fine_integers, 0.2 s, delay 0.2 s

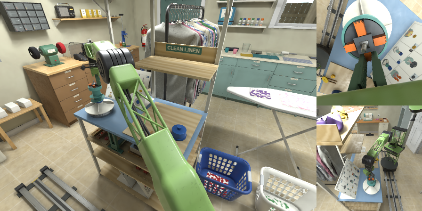R 1055 294 224, 0 0 -100, 100 -1 0, 13. Base. Head -17 33. Camera 25 168 667, 80 -25 -55, -29 -96 0
105462,29427,22448,-22341,-22054,24,1266,0,0,0,-2983,5776

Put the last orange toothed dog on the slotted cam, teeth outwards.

105491,29522,22348,-22338,-22050,18,2279,5,4,0,-2986,5776
